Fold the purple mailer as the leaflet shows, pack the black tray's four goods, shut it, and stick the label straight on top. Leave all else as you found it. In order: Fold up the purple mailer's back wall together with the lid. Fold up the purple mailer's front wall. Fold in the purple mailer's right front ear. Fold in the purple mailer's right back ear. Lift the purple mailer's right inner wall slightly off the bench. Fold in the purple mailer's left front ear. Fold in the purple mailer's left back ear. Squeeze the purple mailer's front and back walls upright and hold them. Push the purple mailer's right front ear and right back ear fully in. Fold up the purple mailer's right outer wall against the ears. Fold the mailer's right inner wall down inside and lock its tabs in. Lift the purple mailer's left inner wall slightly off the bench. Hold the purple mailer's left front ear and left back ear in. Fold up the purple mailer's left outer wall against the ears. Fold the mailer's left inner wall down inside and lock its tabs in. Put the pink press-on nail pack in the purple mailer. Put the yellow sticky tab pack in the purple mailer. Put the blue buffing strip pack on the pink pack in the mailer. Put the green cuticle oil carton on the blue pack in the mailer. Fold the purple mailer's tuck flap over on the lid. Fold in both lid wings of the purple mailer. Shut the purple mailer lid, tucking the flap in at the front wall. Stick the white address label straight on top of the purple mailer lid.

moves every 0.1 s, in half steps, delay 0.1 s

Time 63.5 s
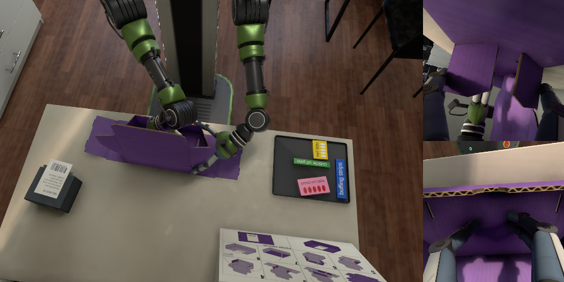C567 R464753358500600500599500487045t500469645i512530646m488532646e441667427 L491745351413548512494513401126t500587639i512421644m488417642e531676438

Rt500502500
Ri500506502
Rt500502500
Rt500501501m500502502
Ri500507502
hold
Ri500508502 Lt500486506i500495498m500502502
Rm500502501 L487508508t500496502i500498499m500501501
Rt500500501 L485510504t500501500i500501500m500501500
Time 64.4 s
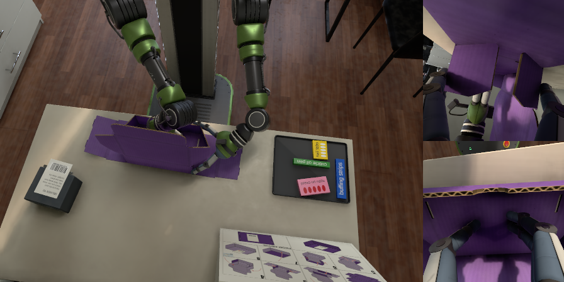C567 R464752358500600499599500487045t500469645i512530647m488531647e441667427 L491745351413549512494514401126t500587638i512417643m488415641e531676438

Ri500508502 L486512499502508501500t500501499i500501500m500501500
Ri500509502 L486512495t500501499i500498499m500499499
Rt500499501 L487510490t500501498i500496497m500498498
L488510489500504500500t500509492i500486488m500492493
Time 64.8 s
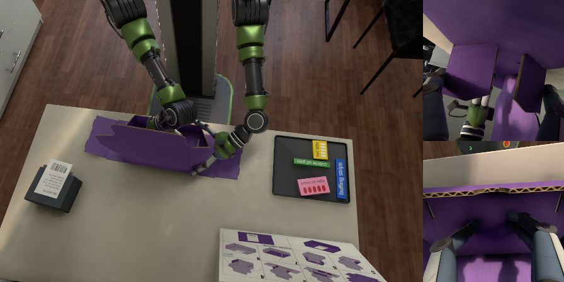C567 R464752358500600499599500487045t500469646i512530647m488532647e441667427 L489746351414548515491515402126t500592635i512415641m488410638e531675435

Rt500498501 L488510489t500514488i500478482m500485488
Ri500509501 L491508488500502500500t500514489i500479482m500486489
Rt500497500 L493508490500502500500t500512490i500491493m500489491
Ri500510501 L494506488500502500500t500507494i500498499m500492493
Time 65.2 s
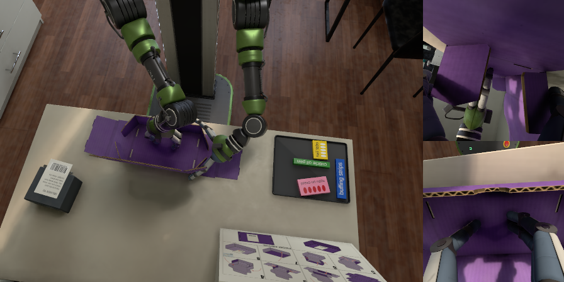C567 R464752358500600499599500487045t500469646i512531647m488532647e441667427 L488747349414548517489516402126t500605625i512398629m488396627e531675431

Rt500496500 L494506491t500499501i500499499m500495495
L495504494500502500500t500498502
L488504496500506500500i500501501m500501500
L483504500500512500500t500497502m500501501
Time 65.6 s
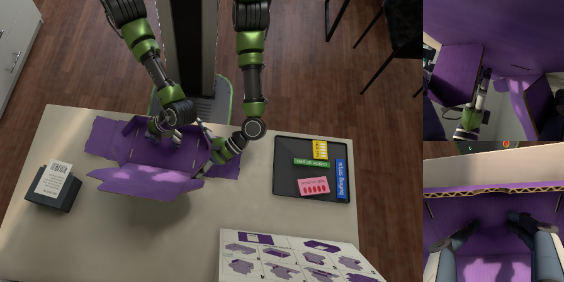C567 R464752358501600499599499487046t500468645i512532646m488531647e441667427 L487748348414548519488517402126t500605625i512398629m488393625e531674429

Rt500496501 L483506500499512502500t500497502m500502501
Lt500497503
Rm500503501 L489502504m500503502
L490500510496508502500m500502501
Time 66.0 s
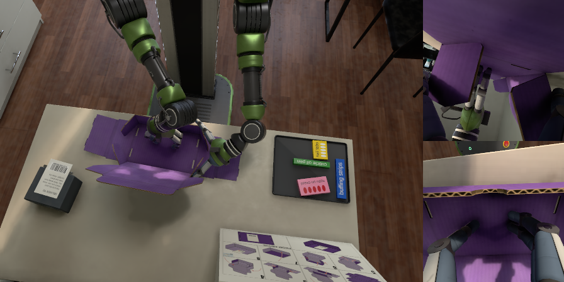C567 R464752359500600499599499487048t500467645i512533646m488531647e441667427 L486748348415547522485518403126t500604625i512397629m488396627e531674427

Ri500507502 L493498510493508502500
Rt500498502 L496496512t500496503m500501500
L499492514492506501500t500495504
Rt500499502 L502490517t500495504
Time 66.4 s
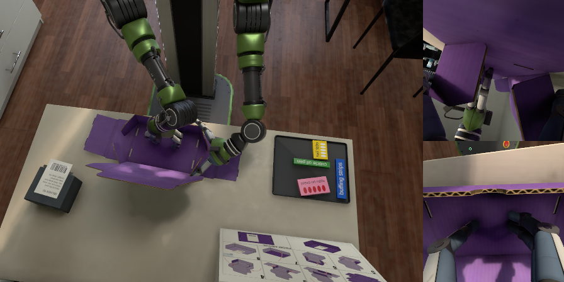C567 R464752359500600500599500487048t500467646i512533647m488531647e441667427 L486747349415547522484517403126t500604626i512397629m488400630e531674429

Rt500499501m500503500 Lm500497497
Ri500506502 L498494509m500496496
Lm500495496
Ri500505501 Lt500499500m500494495
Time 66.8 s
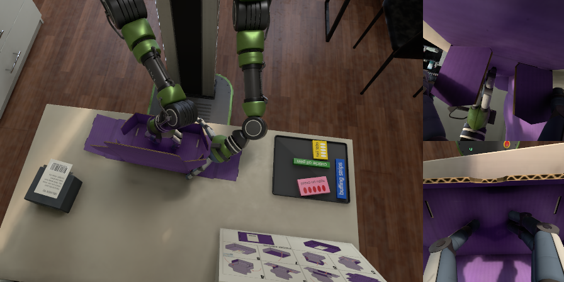C567 R464752359500600500599500487049t500467646i512533647m488533647e441667427 L487746351415547522483515403126t500601628i512397629m488401631e531675431

Lt500501500m500494495
Ri500504501 Lt500501499m500495496
Lt500502499m500496496
Rt500499500m500500501 Lt500484513i500511509m500511510
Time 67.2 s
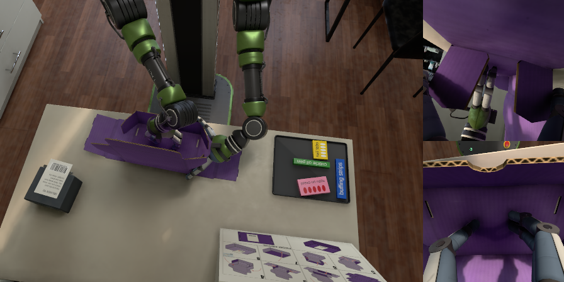C567 R464752359500600500599500487049t500467646i512533647m488533646e441667427 L487746351415547522482514403126t500603627i512397629m488396627e531675431

Lt500486511i500515511m500517512
Ri500503502 Lt500477516i500517512m500517512
Rm500500501 Lt500478513i500518511m500514510
Lt500474514i500518510
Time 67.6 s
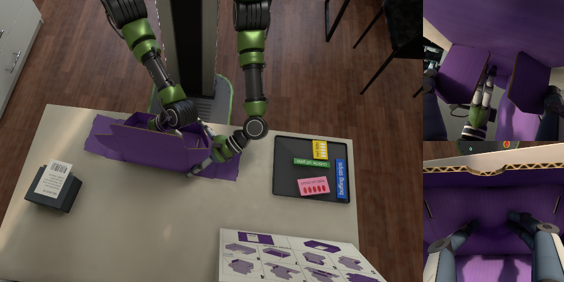C567 R464752359500600500599500487049t500466646i512532647m488532647e441667427 L488745350415547522483515403126t500593635i512409638m488406636e532675430

Lt500473513i500518509
Rt500501500 Lt500473512i500517508m500505503
L489506514t500473511
Rt500502500 Lt500473511i500516508
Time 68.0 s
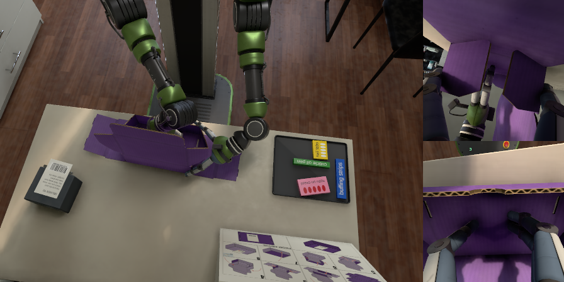C567 R464752359501600500599499487049t500466645i512532647m488532647e441667427 L488745349415548522483515403126t500587639i512414640m488409638e532675430

hold
hold
R495496506t500503500i500504501
R495472506t500503500
R496446505t500503501
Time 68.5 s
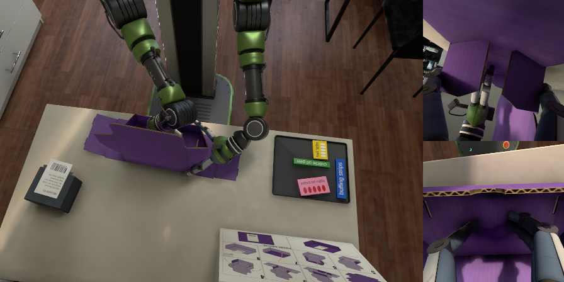C567 R464752359501600500599499487048t500468645i512534647m488532647e440668428 L487745350415547522483515403126t500584640i512411639m488407636e531675431

R498428503498504499500t500500501i500499500m500499499
R491434508489520492500t500499500i500497499m500499499
R483448512479540484500
R473458510472556477500
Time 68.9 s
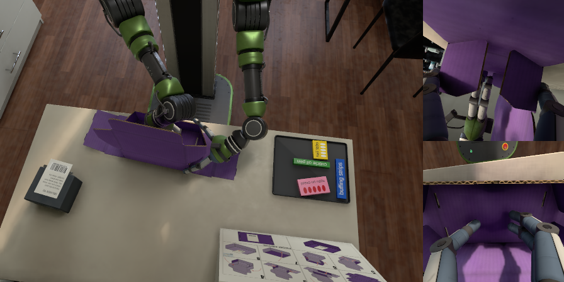C567 R463743360503600497598497482047t500468646i512533647m488531647e437670434 L487745350415547523482514403126t500583641i512410639m488406636e531675431

R469460505469564475500i500499500
R467460498469566472500i500499500
R467460498469568472500
R467456498470568473500
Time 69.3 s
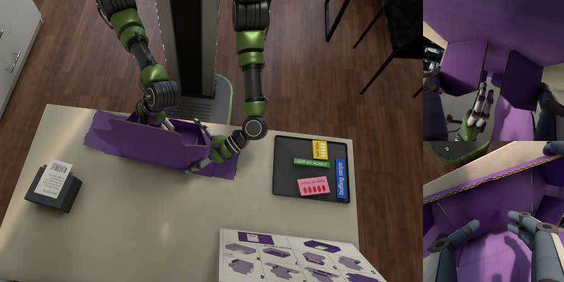C567 R459736360512597478585478452047t500467646i512532647m488531646e430674443 L487745350415548523482514403126t500583641i512410639m488406636e531675431

R468452499471570471500
R467448501473570473500
R469444502475570474500
R469440502477572473500
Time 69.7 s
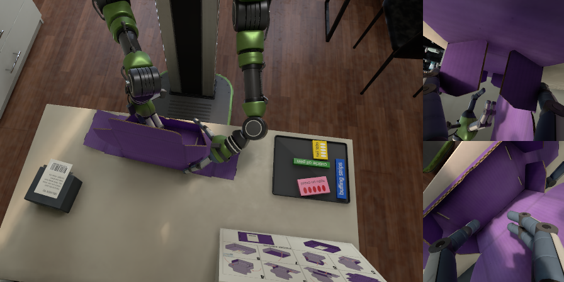C567 R454729359514590458557458430047t500467646i512532647m488531646e425676451 L487745350415548523482514403126t500583641i512410639m488406636e531675431

R469436502477570473500
R470440497481566476500
R472446494484558478500
R477456491488548483500
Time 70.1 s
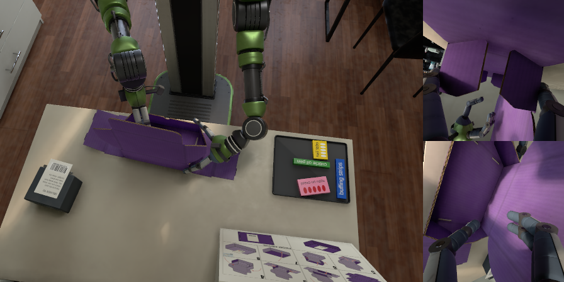C567 R449719358507582444522443420047t500467646i512532647m488531646e422676457 L487745351415548523482514403126t500583641i512410639m488406636e531675431

R482466487490536487500
R484478471493522492500
R484488451
R484496434
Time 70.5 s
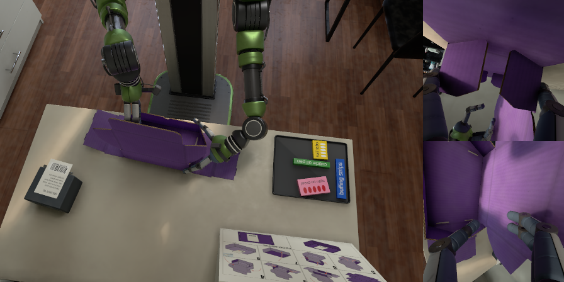C567 R446714355501579439502439421047t500467646i512532647m488531646e423676455 L487745351415548523482514403126t500583641i512410639m488406636e531675431

R483500422
R483504422
R484508424500500500500
R485514429m500505501
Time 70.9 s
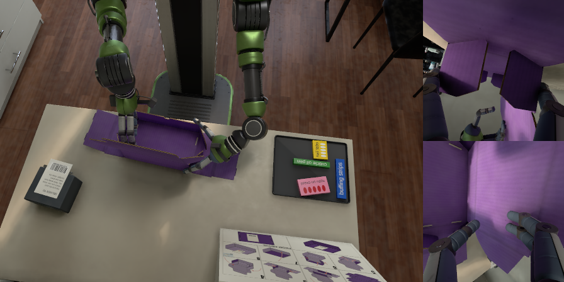C567 R444714343501579438502438421045t500467646i512532647m488527646e424675445 L487745351415548523482514403126t500583641i512410639m488406636e531675431

R487520433m500506502
R489524442m500507502
R489524452m500508502
R491518468
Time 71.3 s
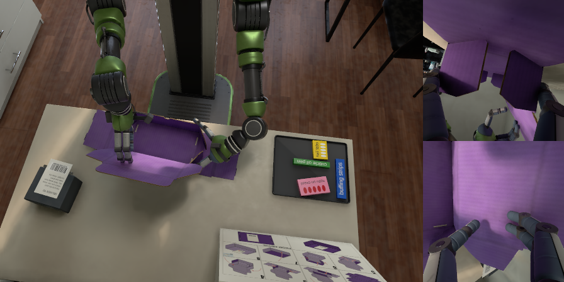C567 R442717332501579438501438421046t500467646i512532647m488529646e425673436 L487745351415548523482514403126t500583641i512410639m488406636e531675431

R497508488m500507501
R502492517
R508476543
R514466575m500503500
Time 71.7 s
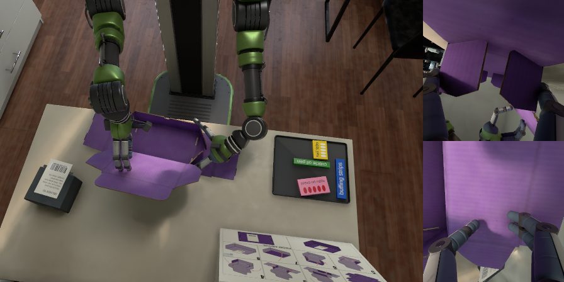C567 R441717332501579438501438421049t500467646i512532647m488535647e425673437 L487745350415548523482514403126t500583641i512410639m488406636e531675431

R513468600501502498500m500501500
R492490621508508489500m500499500
R460516627515514476500m500498500
R416542607520520470500m500496500
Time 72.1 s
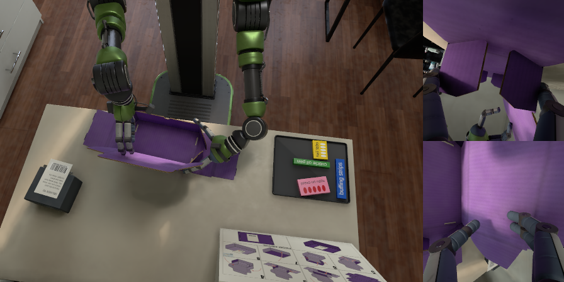C567 R442714346502580440498440420049t500467646i512532647m488536647e423676451 L487745350415547523482514403126t500583641i512410639m488406636e531675431

R378556577521522468500m500496499
R359568559520522470500
R361578553521520471500
R395592547522518474500
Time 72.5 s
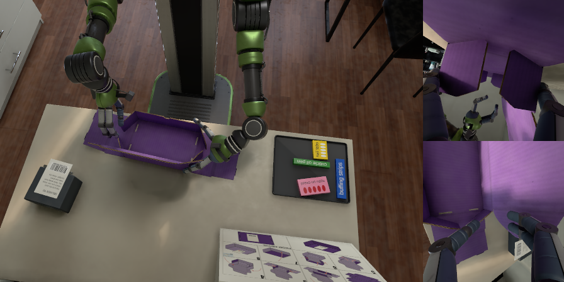C567 R424723359510585448479451415047t500467646i512532647m488532647e420676459 L487745351415548523482514403126t500582641i512410638m488406636e531675431

R438602536522514477500
R478596519522510481500
R504578508518508486500
R512548501512504491500
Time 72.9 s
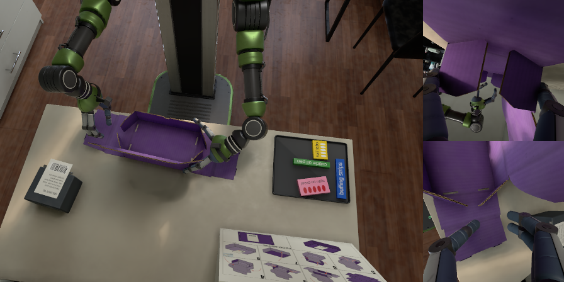C567 R414740364518589459467466412047t500467646i512532647m488532646e418676455 L487745351415548523482514403126t500582641i512410638m488406636e531675431

hold
R504508501
hold
hold
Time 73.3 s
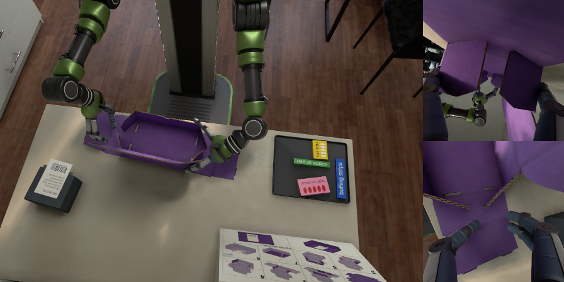C567 R416743364520590461465469411047t500467646i512532647m488532646e418676454 L487745351415548523482514403126t500582641i512410638m488406636e531675431

hold
R507510518500506500500
R517518530500508500500
R534518528500508500500
R549510511
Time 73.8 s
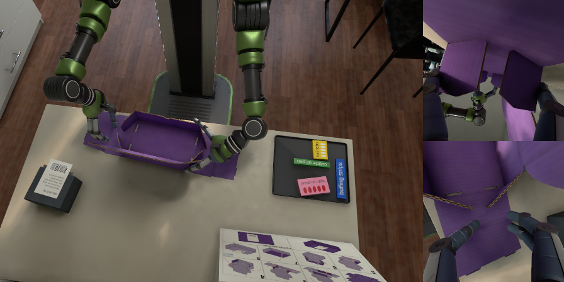C567 R418745367518590460463469413047t500467646i512532647m488532646e419676457 L487745351415548523482514403126t500582641i512410638m488406636e531675431

R560504497
R564500488
R560500487
R555498486498500499500
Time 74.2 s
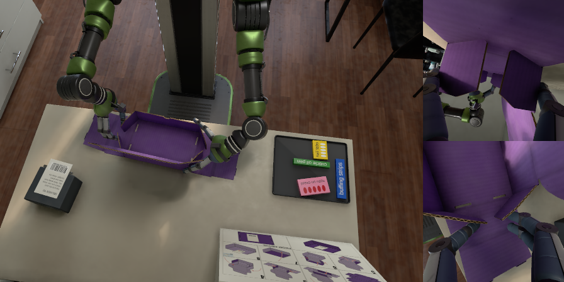C567 R425746367517590460462469413046t500468645i512532647m488532646e420676458 L487745351415548523482514403126t500582641i512410638m488406635e531675431

R544498491
R536498492 L495506506499500502500
Rt500497501 Lt500480508
Rt500496501 Lt500481507
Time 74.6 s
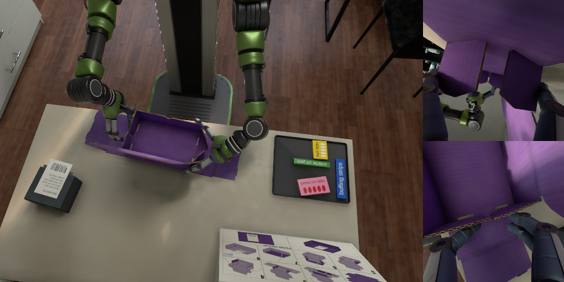C567 R431746365516590460462469413044t500470645i512531647m488532646e420676457 L488745350415548523482514403126t500582641i512408637m488405635e532675430

Lt500482506
Rt500495501 Lt500483506
Rt500494501 L488504509
Lt500484506
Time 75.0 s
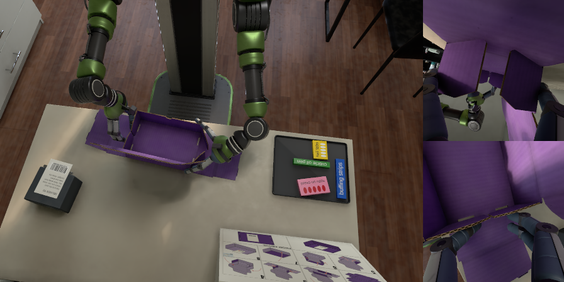C567 R431746365517590460462469413045t500470645i512531647m488532646e420676457 L488745350415548523481514403126t500582641i512408637m488405635e532675430

Rt500493501
hold
R520496497
R526498495t500492500i500501500
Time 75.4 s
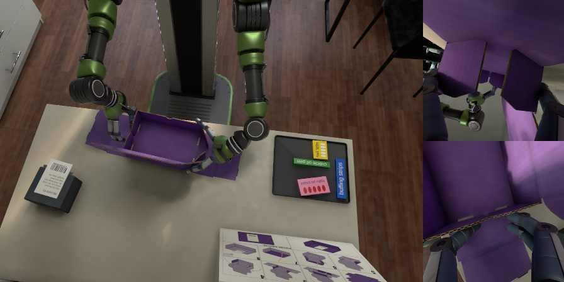C567 R432746365516590460462469413045t500469645i512531647m488532646e420676457 L488745350415548523481514403126t500582640i512408637m488405635e532675430

R526498495
hold
hold
Rt500494501i500503500
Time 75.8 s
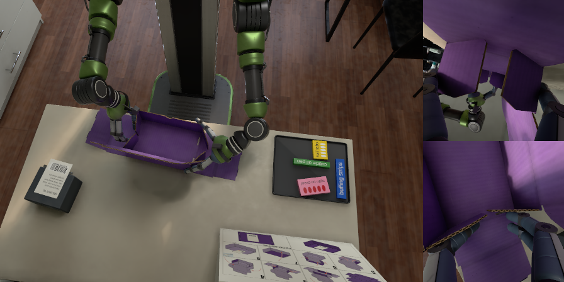C567 R434746365517590460462469413047t500467645i512530646m488532646e420676457 L488745351415547524480514403126t500582641i512408637m488405635e532674430

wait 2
R493498502t500485500i500514500m500509500
R475496507t500480500i500519500m500511500
R452494511t500479499i500521500
R431486519t500484499i500516500
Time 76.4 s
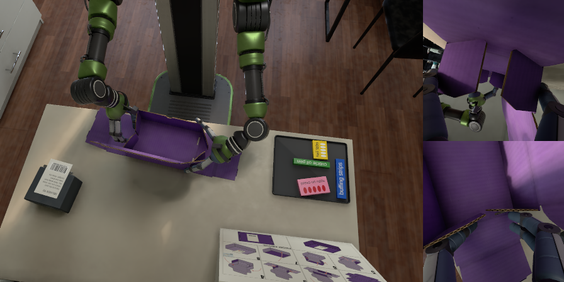C567 R431746365518590460462469413075t500451645i512545646m488541646e420676457 L487745351415547524480514403126t500582641i512409638m488405635e532674430

R408468524t500496499i500501500
R395450527499498502500t500507500i500494500
R414456521492480504500t500510501
R444472515484460505500t500508501
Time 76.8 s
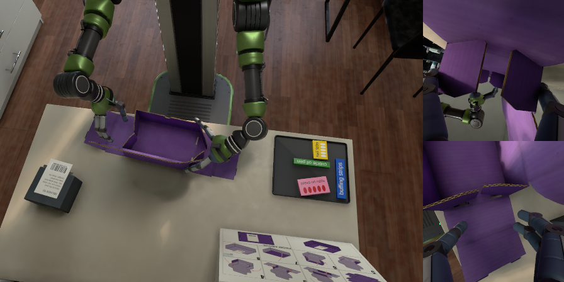C567 R417740368519589459464468412075t500451645i512545646m488542646e419677459 L487745351415547524481514403126t500582641i512409638m488405635e532675430

R471486509480444507500
R484488505478436509500t500502500
R486488505478432509500
R486488505478430509500
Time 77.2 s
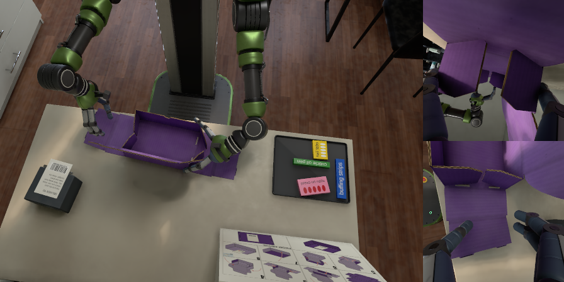C567 R413738369528586457490458410071t500455645i512544646m488542646e419677460 L487745351415547524481514403126t500582641i512409638m488405635e531675430

R485490506478430509500
R482490507477430511500
R480490507477430511500
R476490509477430511500
